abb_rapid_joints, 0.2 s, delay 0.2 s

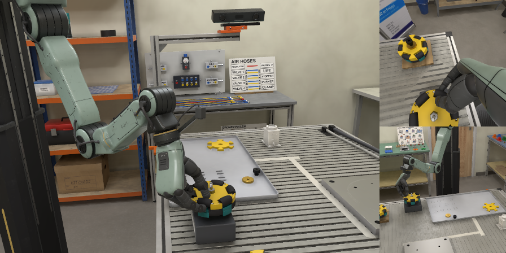R joints 34 25 100 -3 -104 85, 607 -318 117, 52 32 -79, -25 -83 -50, 7, tips 19 37 148, 21 72 150, 8 54 76, -14 52 67. Torso joints 731. Base. Camera 687 -980 517, -15 94 -30, 99 14 -4
MoveAbsJ [33.6,24.7,99.9,-3.3,-104.0,85.0], vmax, fine, tool0;
g_MoveTo 6.9;
Set_thumb [19.2,36.7,148.1];
Set_index [21.5,71.9,149.8];
Set_middle [8.2,53.5,75.8];
Set_ring [-13.6,52.0,67.0];
Set_torso [730.7];
Set_base [0.0,0.0,0.0];

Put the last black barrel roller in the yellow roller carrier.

MoveAbsJ [33.4,25.1,99.5,-4.0,-104.4,84.8], vmax, fine, tool0;
g_MoveTo 0.0;
Set_thumb [21.0,47.4,145.2];
Set_index [22.9,62.4,147.0];
Set_middle [8.2,53.5,75.7];
